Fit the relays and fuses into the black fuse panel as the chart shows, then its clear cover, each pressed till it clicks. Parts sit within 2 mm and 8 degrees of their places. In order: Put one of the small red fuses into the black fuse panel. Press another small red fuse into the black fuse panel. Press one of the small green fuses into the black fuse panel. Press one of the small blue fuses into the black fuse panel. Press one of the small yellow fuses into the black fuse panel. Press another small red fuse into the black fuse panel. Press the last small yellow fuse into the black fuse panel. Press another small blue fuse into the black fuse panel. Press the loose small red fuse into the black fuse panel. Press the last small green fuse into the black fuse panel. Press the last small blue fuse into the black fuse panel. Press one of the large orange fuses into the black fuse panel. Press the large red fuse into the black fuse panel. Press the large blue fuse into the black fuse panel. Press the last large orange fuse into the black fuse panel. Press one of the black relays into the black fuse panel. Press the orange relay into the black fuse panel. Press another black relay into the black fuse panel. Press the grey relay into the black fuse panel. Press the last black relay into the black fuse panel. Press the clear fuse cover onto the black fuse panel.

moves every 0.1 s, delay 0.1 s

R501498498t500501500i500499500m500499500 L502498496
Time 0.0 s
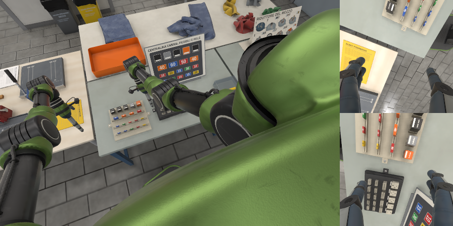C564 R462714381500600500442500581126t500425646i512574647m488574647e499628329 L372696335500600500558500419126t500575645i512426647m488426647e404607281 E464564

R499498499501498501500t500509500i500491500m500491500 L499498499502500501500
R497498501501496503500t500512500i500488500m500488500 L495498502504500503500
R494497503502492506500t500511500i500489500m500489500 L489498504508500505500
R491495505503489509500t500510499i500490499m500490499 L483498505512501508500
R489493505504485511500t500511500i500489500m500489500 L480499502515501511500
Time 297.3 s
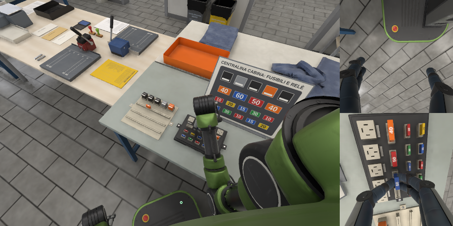C556 R537675345494599488452487414003t500491645i512510646m488510646e547657262 L431734233496600503523504403126t500575645i512426647m488426647e468643181 E479556

R500510500
R500510500
R500511499
R500511499500500500500t500524487
hold
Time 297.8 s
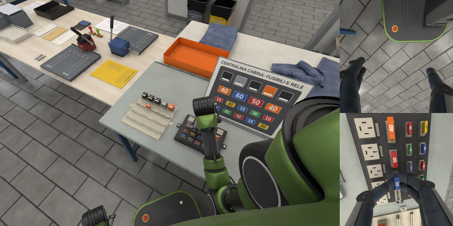C556 R537677345494599489452487413002t500491644i512510646m488510646e547657261 L431734234496600503523504403126t500575645i512426647m488426647e468643182 E479556

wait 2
R500504500t500516492i500484493m500484493
R500501500t500504499i500496499m500496499
R500500500t500499500i500501500m500501500
R500498500t500498500i500502500m500502500
R500494500t500497500i500503500m500503500
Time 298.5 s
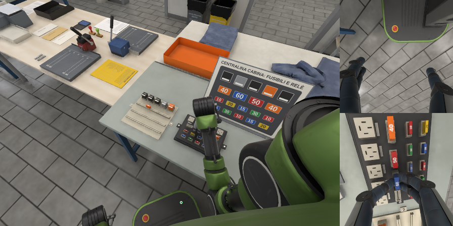C556 R537677345494599489452487413005t500489645i512512647m488512646e547657260 L431734234496600503523504403126t500575645i512426647m488426647e468643181 E479556

R500488499t500495500i500504500m500504500
R500482499t500494500i500504500m500504500
R498479500
R489479506m500501500
R478480513
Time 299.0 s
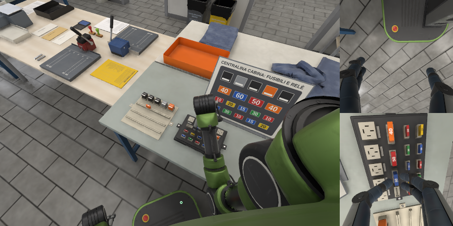C556 R537674345494599489452487413016t500484645i512516647m488516646e546657262 L431734233496600503523504403126t500575645i512426647m488426647e468643181 E479556

R464486520501500500500
R452492526
R444497531
R440499533501500500500
R438500534
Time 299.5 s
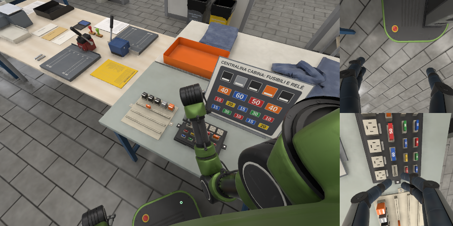C556 R525668352494599489452488413018t500482645i512517647m488517646e542656276 L431734233496600503523504403126t500575645i512426647m488426647e468643181 E479556

R438500534501500500500
R438499534501500500500
R438499534
R438499534502500500500
R438499534
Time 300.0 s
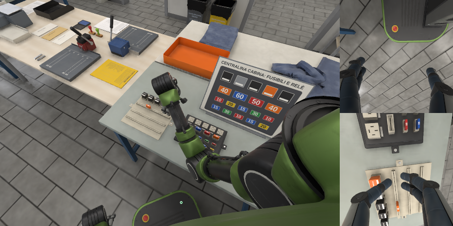C556 R497668368495599490452489413018t500482645i512517647m488517646e529651292 L431734233496600503523504403126t500575645i512426647m488426647e468643181 E479556

R439501533
R442505531
R456516524502500500500
R471527516
R486532508
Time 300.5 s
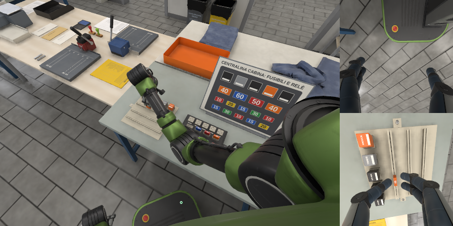C556 R473670381496600491451490413018t500482645i512517647m488517646e515641305 L431734233496600503523504403126t500575645i512426647m488426647e469643180 E479556

R495530503
R499522501
R501514500
hold
R501502499
